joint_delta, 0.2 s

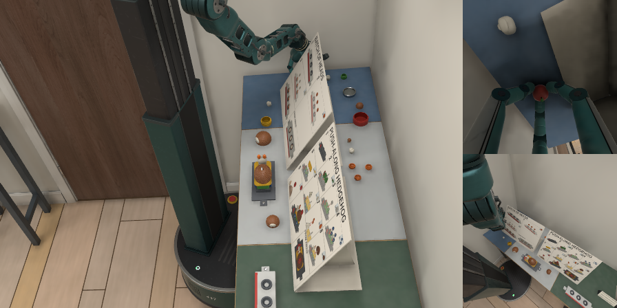R joints -78 25 51 -15 -45 -153, 191 454 20, -5 -9 -99, -52 -85 10, 24, tips 0 -19 154, 18 11 154, -18 10 154. Torso joints 833. Base. Camera 741 -1125 1417, -35 58 -73, 91 39 -12

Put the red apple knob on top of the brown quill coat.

R500501497500502501485t500506495i490494493m509495494 B500500500
